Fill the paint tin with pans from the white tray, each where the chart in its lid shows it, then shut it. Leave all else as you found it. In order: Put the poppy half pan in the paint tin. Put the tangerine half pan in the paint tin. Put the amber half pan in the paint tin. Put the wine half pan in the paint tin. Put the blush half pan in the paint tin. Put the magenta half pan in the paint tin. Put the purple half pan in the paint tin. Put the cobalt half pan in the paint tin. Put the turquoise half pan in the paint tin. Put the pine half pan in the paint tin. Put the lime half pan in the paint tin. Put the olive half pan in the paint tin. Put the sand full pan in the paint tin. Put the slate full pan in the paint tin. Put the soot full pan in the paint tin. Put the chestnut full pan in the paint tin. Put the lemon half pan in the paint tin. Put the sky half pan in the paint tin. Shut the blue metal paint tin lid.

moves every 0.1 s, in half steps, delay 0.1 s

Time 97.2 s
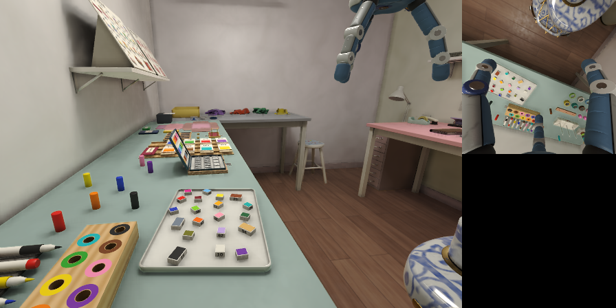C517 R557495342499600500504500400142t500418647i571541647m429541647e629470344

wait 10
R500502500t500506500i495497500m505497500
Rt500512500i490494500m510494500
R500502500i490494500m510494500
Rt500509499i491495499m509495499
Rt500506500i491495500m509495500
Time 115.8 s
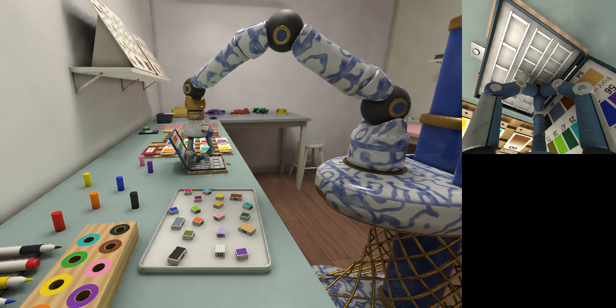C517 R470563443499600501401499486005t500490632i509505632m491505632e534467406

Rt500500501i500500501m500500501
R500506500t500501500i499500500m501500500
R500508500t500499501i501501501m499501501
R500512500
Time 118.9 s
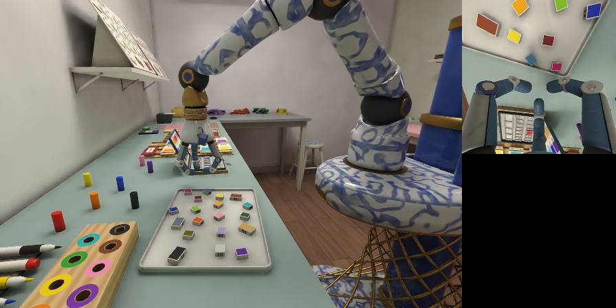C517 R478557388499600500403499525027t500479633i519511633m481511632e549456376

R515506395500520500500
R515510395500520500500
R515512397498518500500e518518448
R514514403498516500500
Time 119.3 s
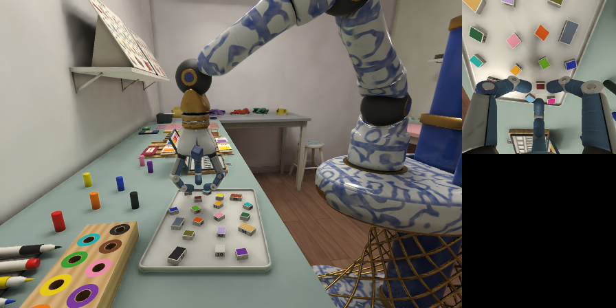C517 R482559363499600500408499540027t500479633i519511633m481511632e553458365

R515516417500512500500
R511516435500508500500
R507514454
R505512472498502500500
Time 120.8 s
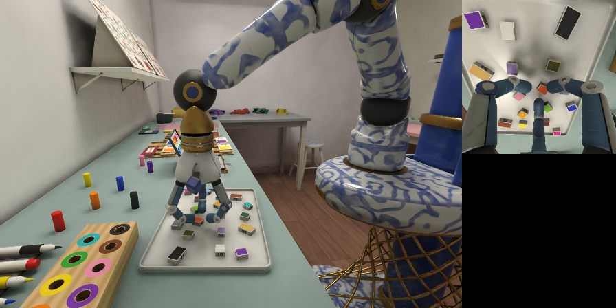C517 R485565349499600500411500545027t500479633i519511633m481511632e555463357

R502508500t500504500i496498500m504498500
R500504500
Rt500504500i496497500m504498500
Rt500504500i496497500m504497500
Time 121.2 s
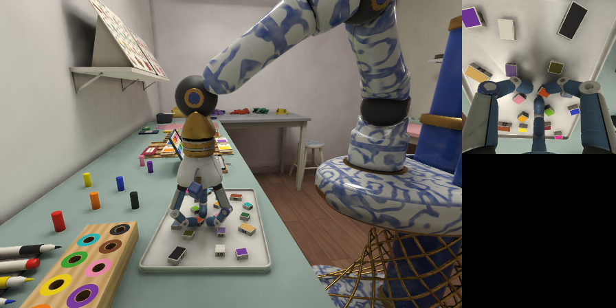C517 R485567349499600500411500545020t500482633i516509633m484509633e555463357

Rt500499500i499500500m500499500
R500500500t500500499i497499498m503498498
Rt500501497i495498496m505498496
Rt500502498
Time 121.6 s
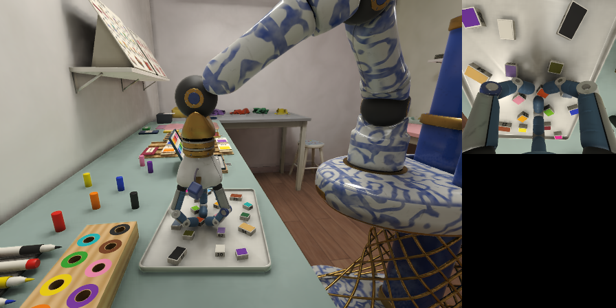C517 R485567349499600500411500545017t500484632i515507633m485507633e555463357

Rt500503499i494498497m506498497
hold
hold
hold
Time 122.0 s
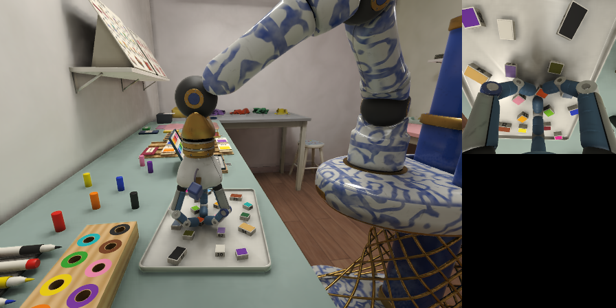C517 R485567349499600500411500545014t500487631i515506632m485506632e555463357

R500484504
R499470512
R496460540500494500500
R490462571500488500500
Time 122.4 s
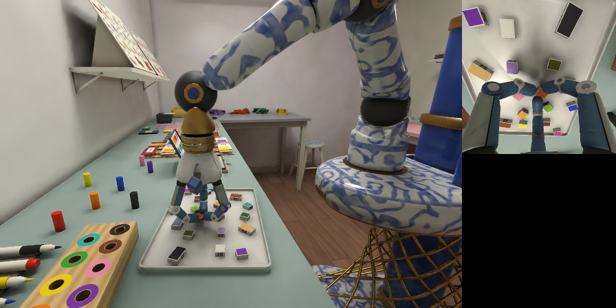C517 R485563351499600500410499545014t500487631i515506632m485506632e556460359

R486468595500482500500
R485476607502478500500
R484482609502476500500e483486546
R484486611500476498500e479492546
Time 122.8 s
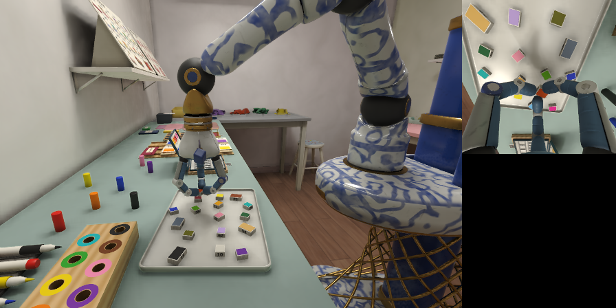C517 R481557374499600500405499530014t500487631i515506632m485506632e553455370

R484490611500476498500
R484492613500474500500
R484496611502474500500
R484498611502474500500
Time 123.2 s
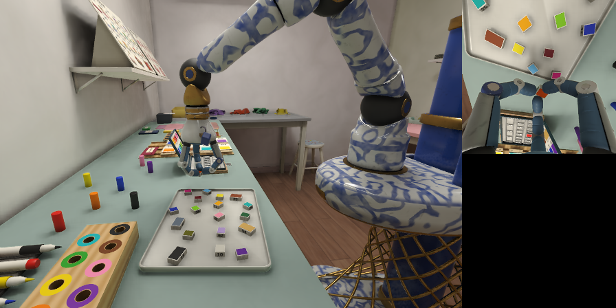C517 R478555394499600500401499514014t500487631i515506632m485506632e548454381

R484502611500474500500
R484504611500476500500
R484508609500478500500
R487512605502480500500
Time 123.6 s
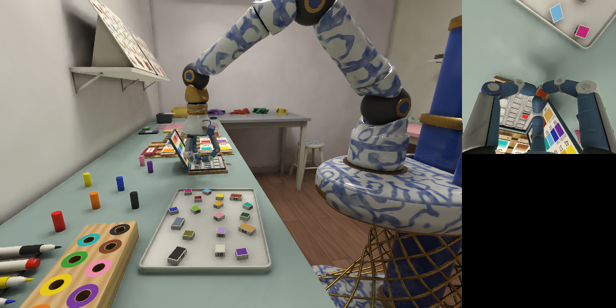C517 R475556417500600500400500496014t500487631i515506632m485506632e542457394

R488516591502484502500e475524544
R490520573502488502500
R493520550
R497520530500498500500
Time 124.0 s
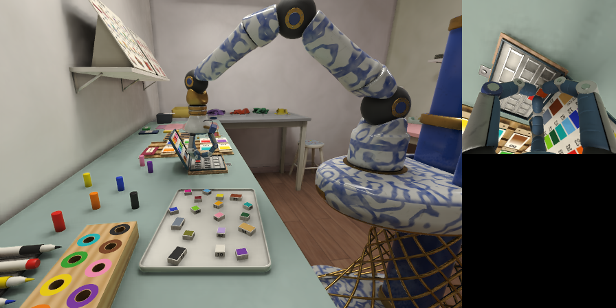C517 R473559435499600500401499485014t500487631i515506632m485506632e538462402

R499514514
R500510504
hold
hold
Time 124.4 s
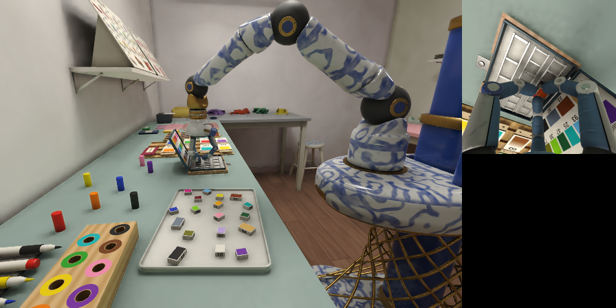C517 R472562438499600500401499485014t500487631i515506632m485506632e537463403

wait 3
R500502500
R498506500500496500500
R498510500500494500500
R498510500
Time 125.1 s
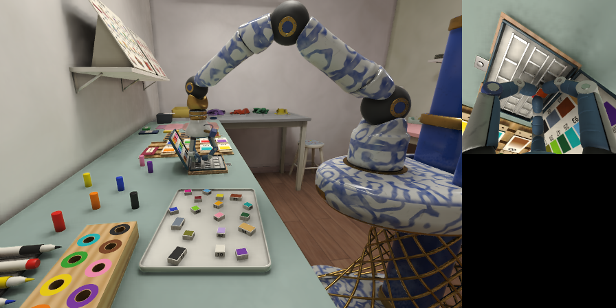C517 R472563438499600500401499484014t500487631i515506632m485506632e536464403

R500508498
R500506498
R500506500
hold
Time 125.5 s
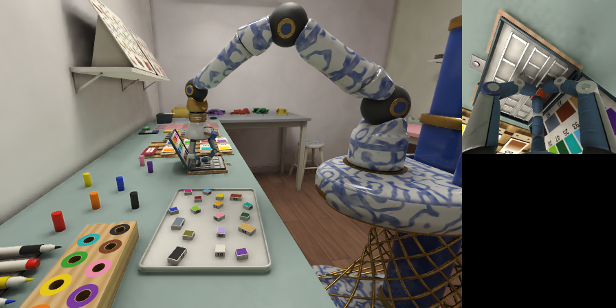C517 R472565438499600500402499483014t500487631i515506633m485506632e536465404

hold
R500500500
hold
hold
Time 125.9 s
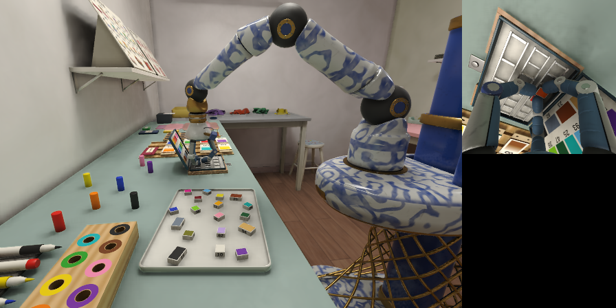C517 R472565438499600500402499483014t500487631i515506633m485506632e536465404

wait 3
Ri494499497
Rt500498501i497501498m503501499
Rt500495501i501503499m499503500
Rt500494502i502504500m498504501
Rt500495501m497504501
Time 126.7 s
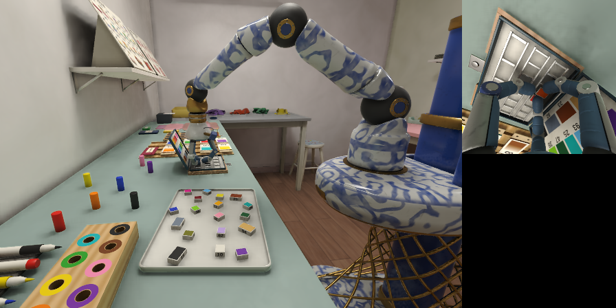C517 R472565438499600500402499483018t500483632i515508632m485508632e536465404

Rm497504501
R500496500m497503501
R496492500
R494490499t500505500i496498500m503498500
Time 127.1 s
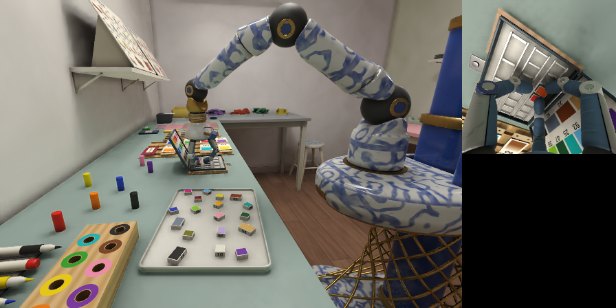C517 R472564438499600500402499483024t500480632i517510633m482511633e536464404

R492492499i496497500m504497500
R492496499t500505500i496497500
Rt500504500i496497500m504497500
Rt500504500i496498500m504497500
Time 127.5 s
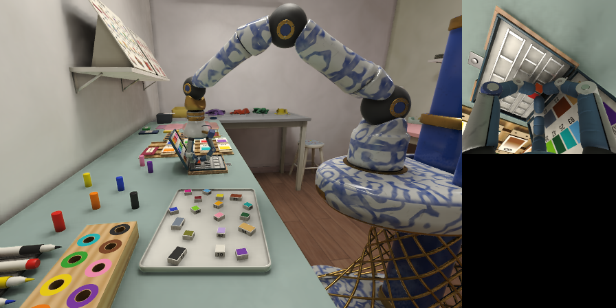C517 R470563437499600500402499483014t500486632i513507633m486508633e535465404

R500502500t500504500i496498500m504497500
Rt500500499i498499499m501499499
R500502500t500502498i496498497m504498497
R500502500t500499500i499500500m501500500
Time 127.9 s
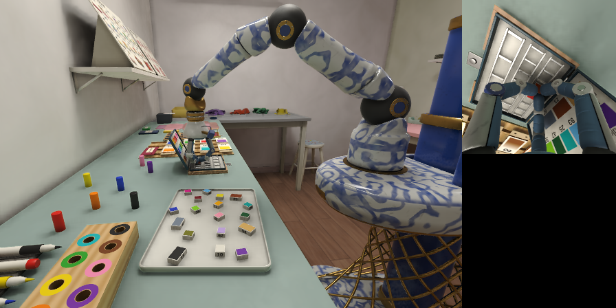C517 R470563437499600500402499483006t500488632i509505632m490506632e535465404

Rt500502500i497498499m503499499
R500504500t500503499i497498498m504498498
R500508500
R500510500t500500501i502501501m499500501
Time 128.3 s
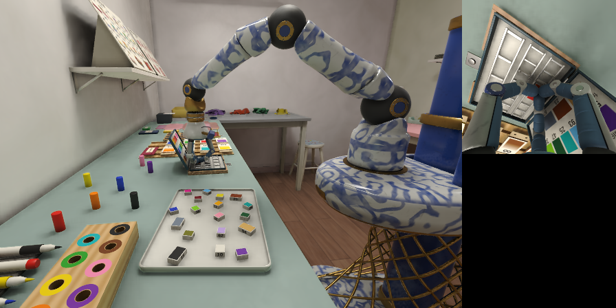C517 R470565437499600500402499483001t500491631i507503630m493504630e535466404

R500510500i502502502m499501502
R500512500i502502503m498501503
Ri503502503m498501503
Rt500498502i503502503m498501503
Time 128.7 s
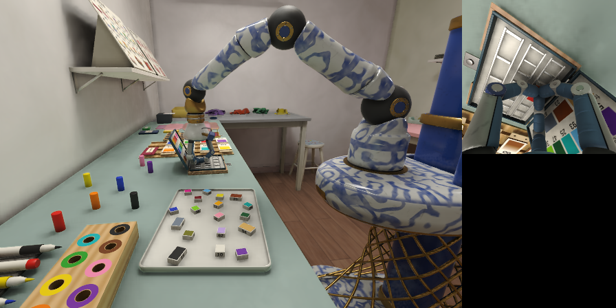C517 R470565438499600500402499483001t500491631i507504631m493504631e535466404

Rt500498503i503503504m498501504
Ri504503504m497501504
R500510500i504503504
R500514500t500497503i504503504m497502504
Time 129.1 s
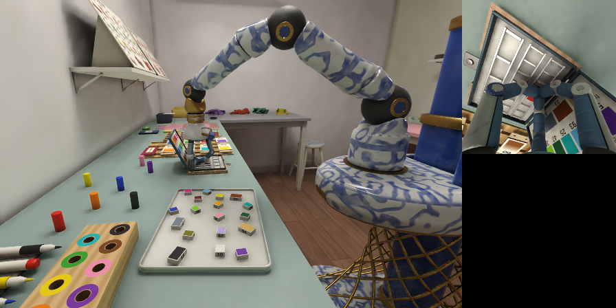C517 R470565438499600500402499483001t500491631i508504631m493504632e535466404

R500518500m496502504
hold
Rt500496504i504503505
Ri505503505m495502505
hold
Rm495503505
Rt500495504m494503505
R500512500t500490504i510506505m490505505
R500498500t500483504i517510505m483509504
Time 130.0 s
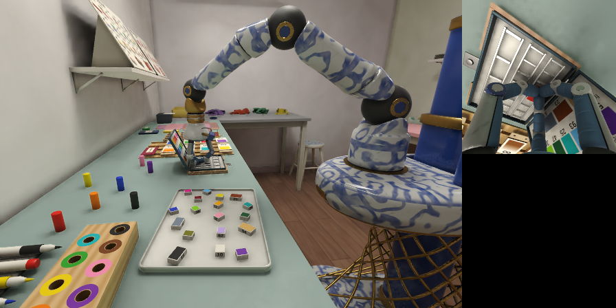C517 R470565438499600501402499483003t500490632i508505632m492505632e535466404

R503480488500496500500t500480504i519511504m480511504
R512466461500486500500t500483502i517510502m483510502
R523458434500478500500t500499498i503501498m496503499
R529468413500472500500t500506497i495497497m505498497
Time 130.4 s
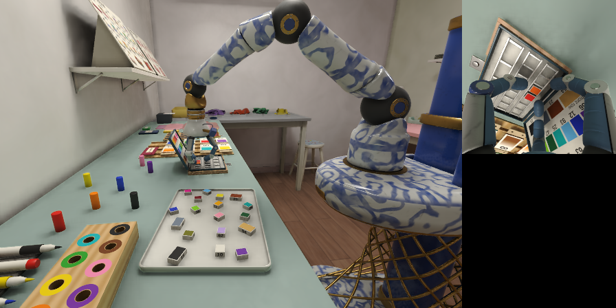C517 R472559430499600500403499474044t500471635i526515635m473515635e539460400

R533482401500470498500i492496497m508496497
R535490397500468498500t500504499i494497498
R535494397500466498500m503498499
R535498397498464498500t500501500i499499500e532476459
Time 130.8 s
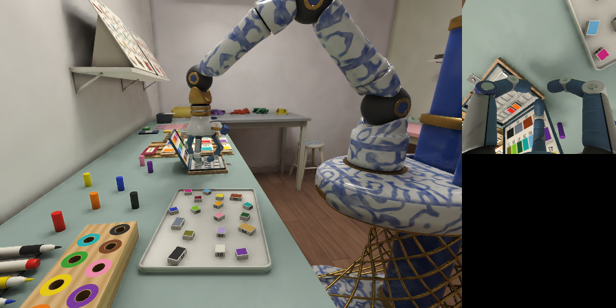C517 R480556407499600501413499450028t500478633i519511632m481511633e548452392

R535502397498464498500
R533506397500466500500
R533508399500468500500
R533512401500470500500
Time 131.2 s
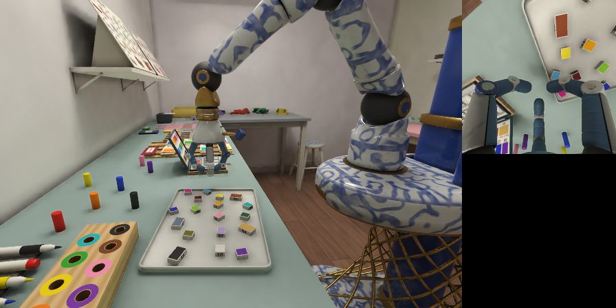C517 R487558385499600500428500431027t500479633i519511633m481511633e554449384

R532516409498474498500
R526518422498480498500
R520518442500486500500
R512516461
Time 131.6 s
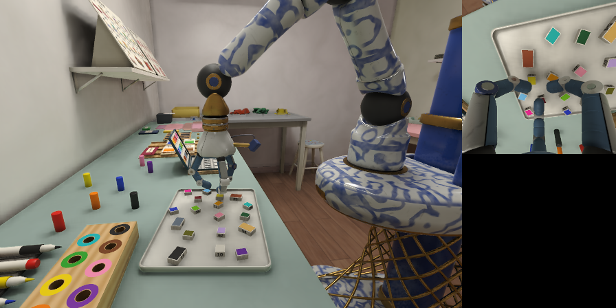C517 R493561371499600500438500422027t500479633i519511633m481511633e556448378

R508514479
R503510490
R500506496
R500504498
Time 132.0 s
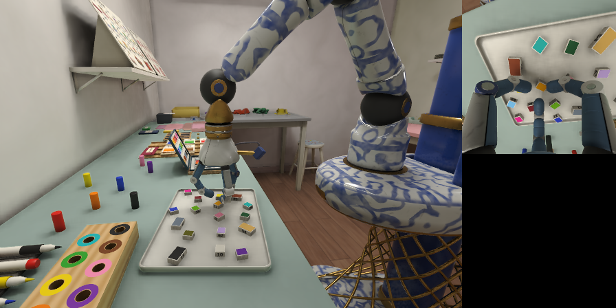C517 R493563368499600500438500422027t500479633i519511633m481511633e556449377

hold
hold
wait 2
R500506502
R500514504
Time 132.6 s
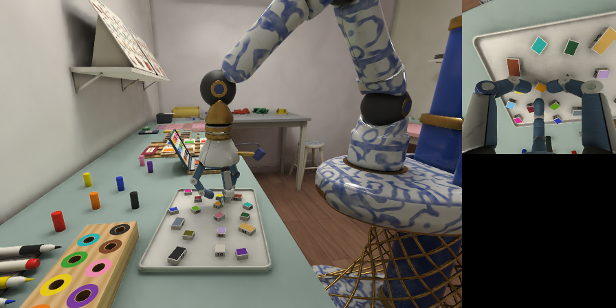C517 R493564369499600500438500422027t500479633i519511633m481511633e556450377

R500516504
R500512502t500502500i497499500m502499500
R500506500t500504500i496497500m504498500
R500504500t500504500i496497500
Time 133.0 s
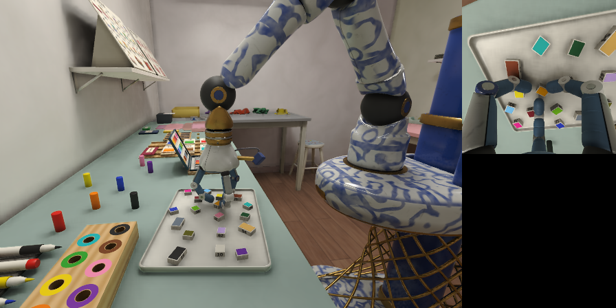C517 R493567369499600500438500422022t500481633i516509633m483510633e554451377

Rt500504500i496497500m504497500
Rt500504500i496498500m504497500
Rt500504500m504498500
Rt500500499i497499498m503499498
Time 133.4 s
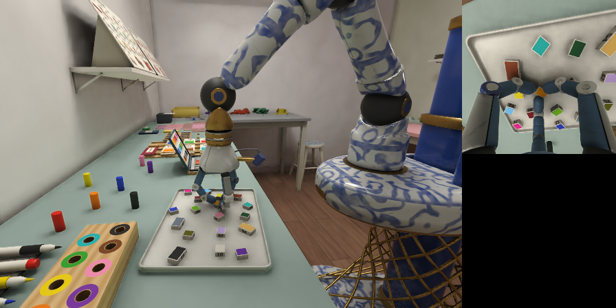C517 R493567369499600500438500422015t500486633i514507634m485507634e554451376

Rt500500498i495498496m505498496
Rt500500498
hold
hold
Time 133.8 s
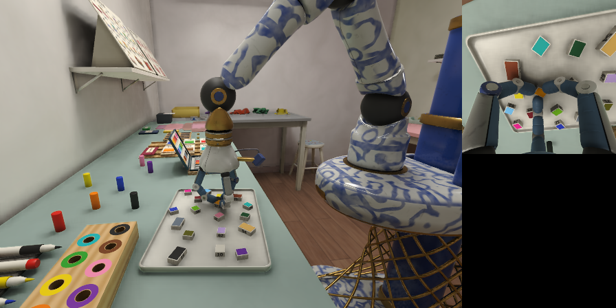C517 R493567369499600500438500422015t500485631i515506633m485506632e554451376

hold
R500486502
R497472508500502500500
R489460531500510500500
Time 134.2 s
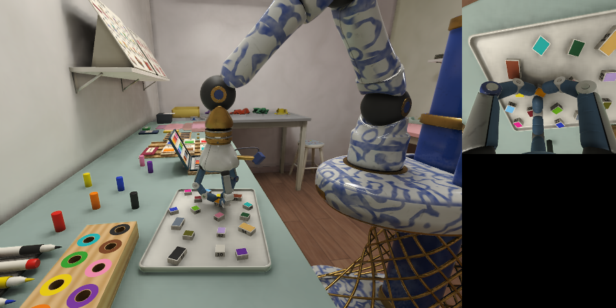C517 R493563370499600500437500422015t500486631i515506633m485506632e555450377

R480460556500520500500e506490519
R473466580498528500500e497494524
R470472591500532500500
R468480595500534500500
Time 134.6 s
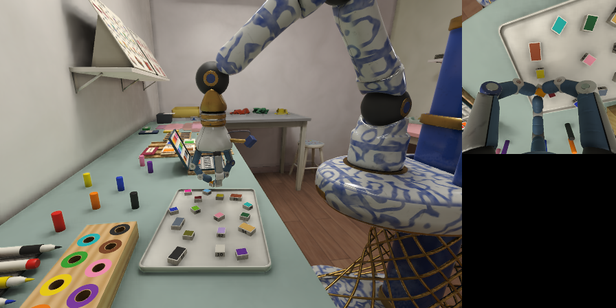C517 R488557384499600500425499434015t500486631i515506633m485506632e555448382

R468488595500534500500
R468492593500536500500
R470494593500536500500
R470498593502536500500
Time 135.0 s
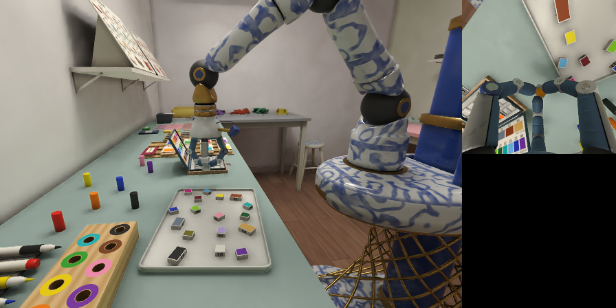C517 R481555404499600499410499456015t500486631i515506633m485506632e550451389

R470502595502534500500
R470508593500532500500
R470514589500530500500
R476518576500524502500
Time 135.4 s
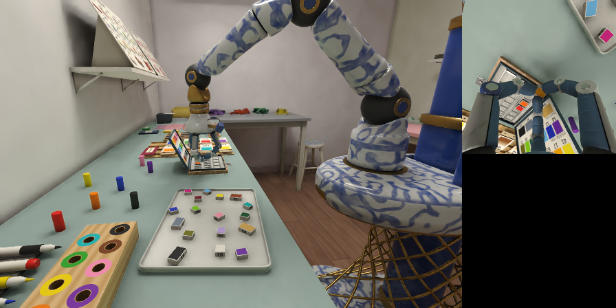C517 R474557425500600500402500480015t500486631i515506633m485506632e542457397

R480522558502516502500
R488522539
R492518521500504500500
R497512508
